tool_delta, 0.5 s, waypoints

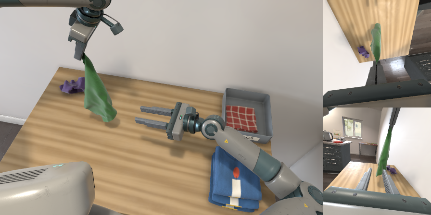R -55 728 485, -93 21 31, 31 0 95, 41. L -260 555 605, -40 91 11, -23 1 -97, 2. Base. Camera 961, 2 81 58, 100 -2 0

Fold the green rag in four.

R500500500500500500500 L502508498488515455501 B500500500
